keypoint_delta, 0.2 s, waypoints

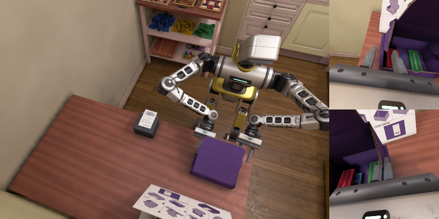R 151 1102 396, -35 36 -86, -92 3 39, 2. L 365 1080 348, -37 40 -84, -91 3 42, 40. Base. Camera 2059, -2 86 51, 100 3 0

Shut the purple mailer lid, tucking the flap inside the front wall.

R498500498495500502503500499 L535455492491536532482527516 B500500500
